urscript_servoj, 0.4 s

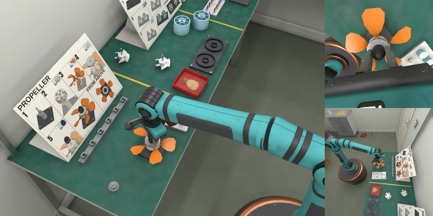R joints 0 5 101 -1 74 117, 700 -1 895, 0 -1 -100, 90 -44 1, 31. Camera 395 512 1920, 27 -52 -81, -87 -49 2
servoj([-0.0042, 0.0864, 1.7621, -0.0156, 1.2899, 2.0406])
rq_move(184)

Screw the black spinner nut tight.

servoj([-0.0034, 0.0875, 1.7590, -0.0136, 1.2994, 2.5357])
rq_move(194)
